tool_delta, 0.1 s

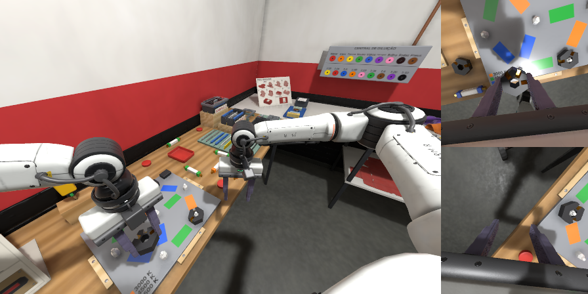R 60 450 340, 0 100 0, -100 0 6, 68. L -190 406 176, -1 100 -1, 63 1 78, 51. Base. Head -26 34. Camera 546, 0 56 83, 100 0 0

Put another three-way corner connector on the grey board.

R500500500500500500500 L491515543499500492489 B500500500
